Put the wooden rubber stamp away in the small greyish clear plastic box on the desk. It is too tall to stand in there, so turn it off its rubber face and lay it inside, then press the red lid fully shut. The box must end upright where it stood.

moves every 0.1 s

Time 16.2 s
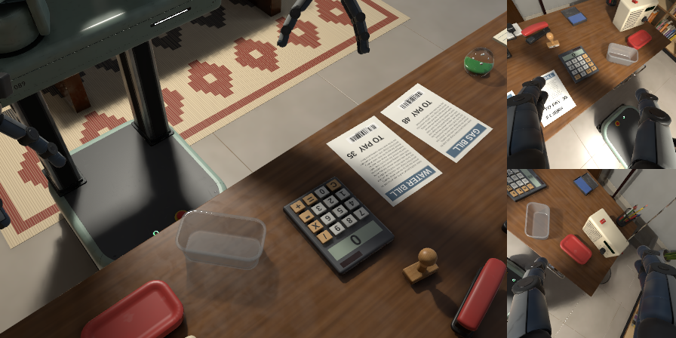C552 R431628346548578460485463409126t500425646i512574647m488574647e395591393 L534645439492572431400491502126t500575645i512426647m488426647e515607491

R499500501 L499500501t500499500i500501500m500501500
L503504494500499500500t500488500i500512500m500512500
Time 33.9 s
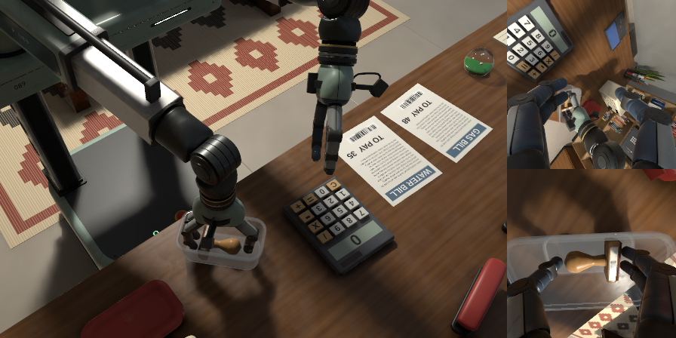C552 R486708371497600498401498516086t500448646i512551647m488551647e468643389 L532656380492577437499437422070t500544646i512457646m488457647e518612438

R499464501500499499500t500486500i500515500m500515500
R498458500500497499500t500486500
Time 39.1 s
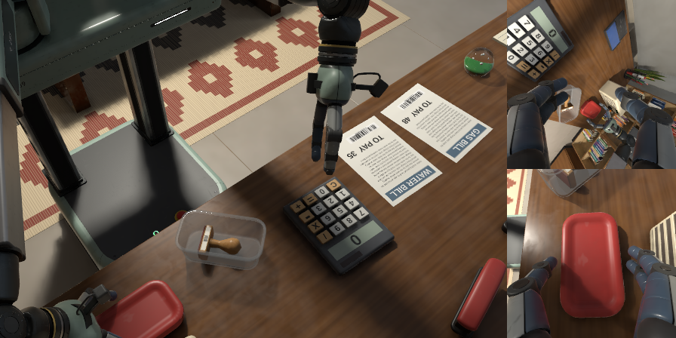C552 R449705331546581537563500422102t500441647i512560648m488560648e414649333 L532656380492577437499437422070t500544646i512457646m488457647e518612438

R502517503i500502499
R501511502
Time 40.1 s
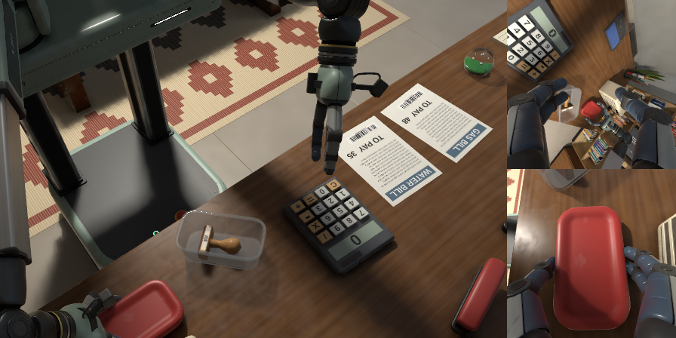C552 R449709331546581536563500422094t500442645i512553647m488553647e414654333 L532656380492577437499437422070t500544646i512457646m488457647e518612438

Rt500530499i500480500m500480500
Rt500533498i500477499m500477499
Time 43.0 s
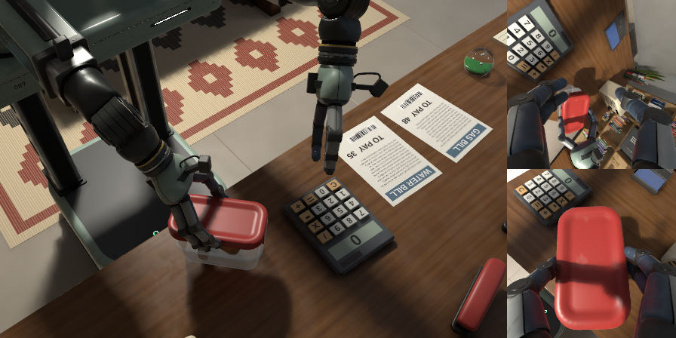C552 R485688371556580480484486402091t500445645i512553647m488553647e433636403 L532656380492577437499437422070t500544646i512457646m488457647e518612438

R500505501500501500500
hold
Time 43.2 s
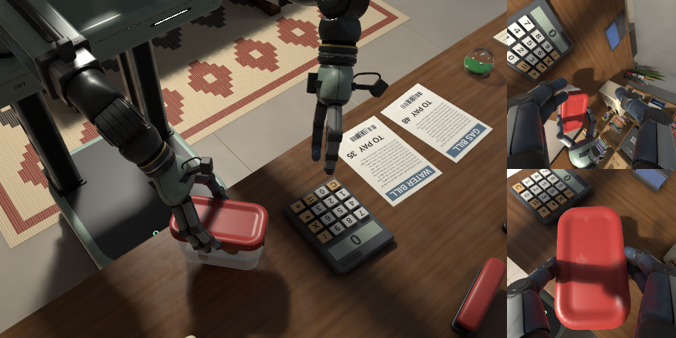C552 R485689371555581479484486402091t500445645i512553647m488553647e434637403 L532656380492577437499437422070t500544646i512457646m488457647e518612438

hold
R499501501
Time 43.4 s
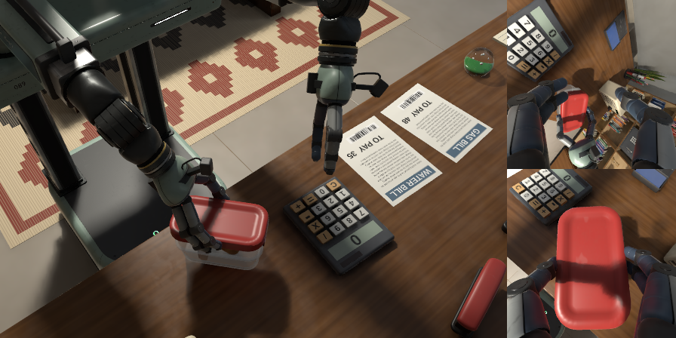C552 R485689371556580479483486402091t500445645i512553647m488553647e434637403 L532656380492577437499437422070t500544646i512457646m488457647e518612438

R499503501
R499505501
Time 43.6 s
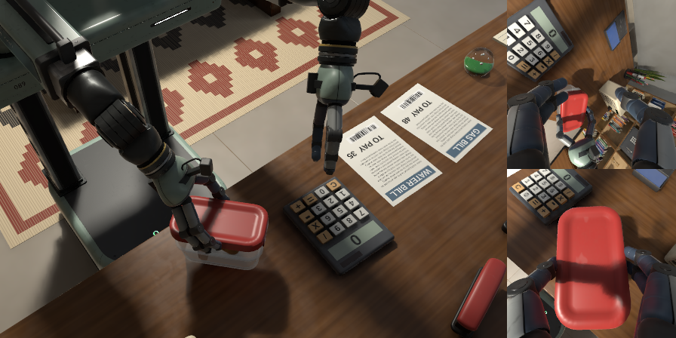C552 R485690371556580479483486402091t500445645i512553647m488553647e434637403 L532656380492577437499437422070t500544646i512457646m488457647e518612438

R500506500
R500507500
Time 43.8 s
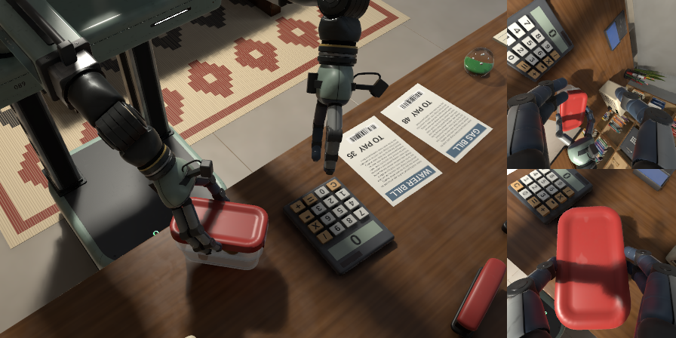C552 R485691371556580479483486402091t500445645i512553647m488553647e434638403 L532656380492577437499437422070t500544646i512457646m488457647e518612438

R499507501499500499500
R499507501
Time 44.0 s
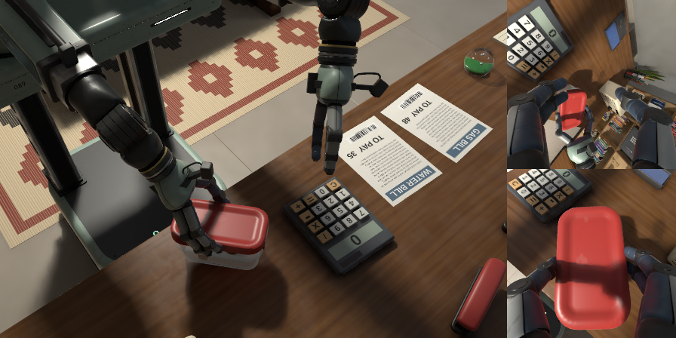C552 R485692371556580479483486402091t500445645i512553647m488553647e434639403 L532656380492577437499437422070t500544646i512457646m488457647e518612438

R499507501
R499507500500500500500
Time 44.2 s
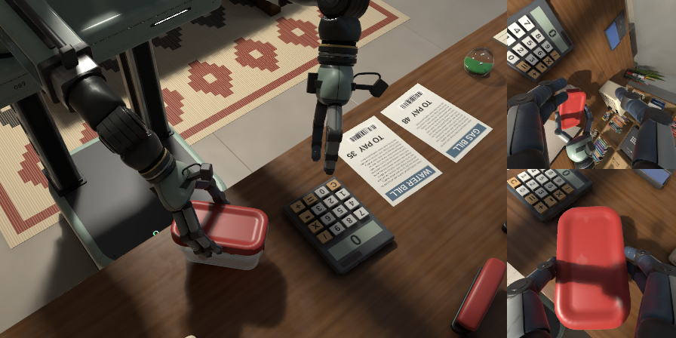C552 R485694371556580479483486402091t500445645i512553647m488553647e433640403 L532656380492577437499437422070t500544646i512457646m488457647e518612438

R500507501
R500506501
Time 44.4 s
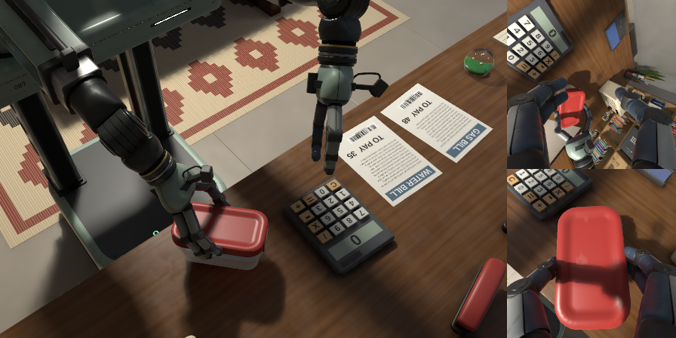C552 R485695371556580479483486402091t500445645i512553647m488553647e434641403 L532656380492577437499437422070t500544646i512457646m488457647e518612438

R501504500
R501503499
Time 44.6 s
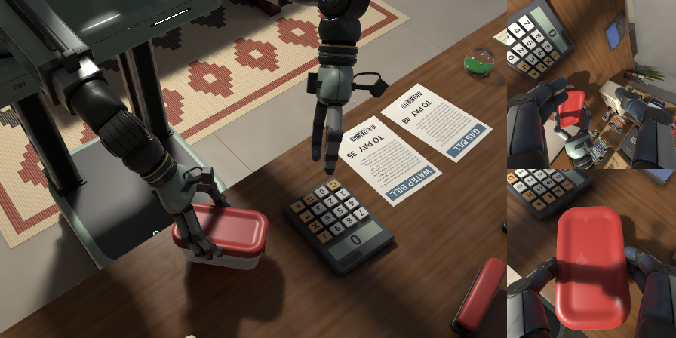C552 R486696371556580479483486402091t500445645i512553647m488553647e434642403 L532656380492577437499437422070t500544646i512457646m488457647e518612438

R502502498
R501501497501500500500
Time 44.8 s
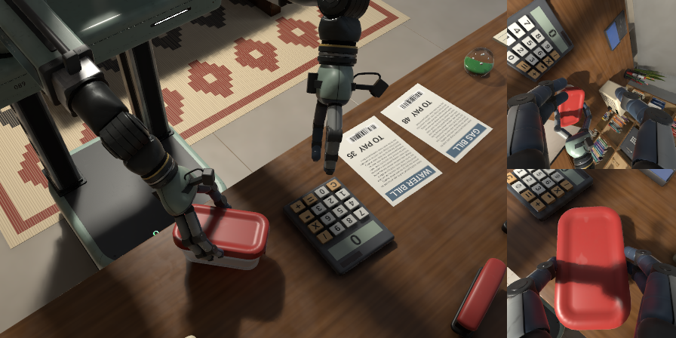C552 R486696371556580479483486402091t500445645i512553647m488553647e434642403 L532656380492577437499437422070t500544646i512457646m488457647e518612438

R499501496503500500500
R498502496506500499500
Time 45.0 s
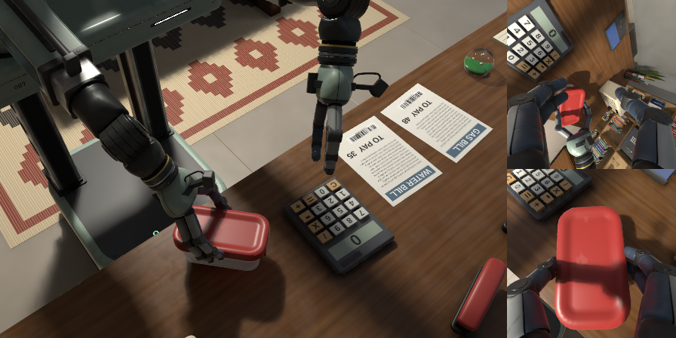C552 R486696370556580481483488402091t500445645i512553647m488553647e434642402 L532656380492577437499437422070t500544646i512457646m488457647e518612438

R498503498508500498500
R498504499509500498500
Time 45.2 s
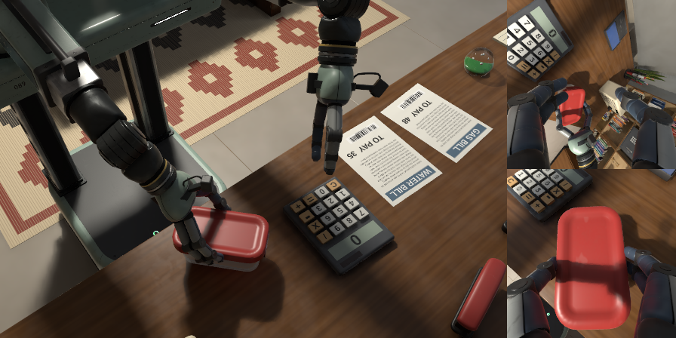C552 R486697370557581484483493402091t500445645i512553647m488553647e434642399 L532656380492577437499437422070t500544646i512457646m488457647e518612438

R498504500509500498500
R498503500
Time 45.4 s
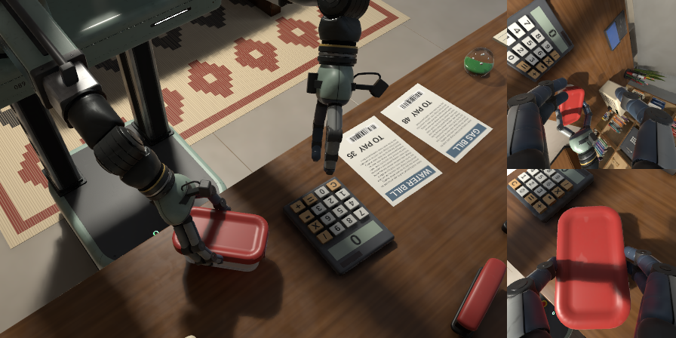C552 R486697370558581489483498401091t500445645i512553647m488553647e434643397 L532656380492577437499437422070t500544646i512457646m488457647e518612438

R498503501
R498504501
